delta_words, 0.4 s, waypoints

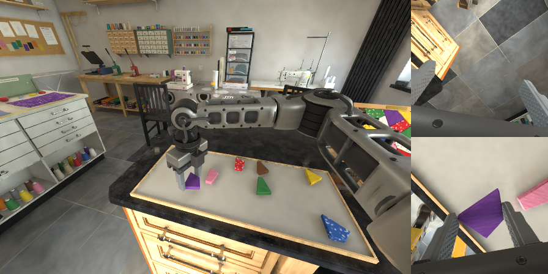R -46 343 331, 0 100 1, 63 0 77, 58. L -312 -20 -30, 0 100 0, -92 0 -39, 110. Base. Head -23 31. Camera 412, 0 51 86, 100 0 0

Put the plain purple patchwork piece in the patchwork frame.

R right 116 up 9 near 6 ccw 4 close 6 L right 0 tipaway 0 B500500500
